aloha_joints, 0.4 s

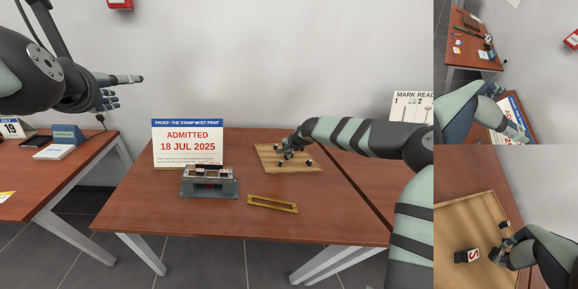R joints 140 31 18 88 36 -5 -40, 604 -378 33, -1 -25 -97, 100 -6 1, 5, tips 13 26 105, 13 51 107, 5 36 62, -8 34 55. L joints 170 31 69 109 81 -6 93, 477 160 381, 86 -46 -22, -34 -84 42, 81, tips 13 10 103, 18 -89 104, 3 -89 105, -11 -90 102. Torso joints 529. Base. Camera 139 -9 475, 79 -8 -61, -10 -100 0
[2.965, 0.542, 1.196, 1.903, 1.410, -0.108, 1.622, 1.00, 0.013, 0.010, 0.103, 0.018, -0.089, 0.104, 0.003, -0.089, 0.105, -0.011, -0.090, 0.102, 2.448, 0.537, 0.308, 1.533, 0.631, -0.088, -0.701, 0.07, 0.013, 0.026, 0.105, 0.013, 0.051, 0.107, 0.005, 0.036, 0.062, -0.008, 0.034, 0.055, 0.529, 0.000, 0.000, 0.000]

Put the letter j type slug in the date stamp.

[2.966, 0.542, 1.196, 1.904, 1.411, -0.108, 1.622, 1.00, 0.013, 0.010, 0.103, 0.018, -0.089, 0.104, 0.003, -0.089, 0.105, -0.011, -0.090, 0.102, 2.458, 0.533, 0.308, 1.529, 0.637, -0.101, -0.701, 0.00, 0.014, 0.041, 0.100, 0.015, 0.037, 0.101, 0.005, 0.036, 0.059, -0.008, 0.034, 0.052, 0.529, 0.000, 0.000, 0.000]
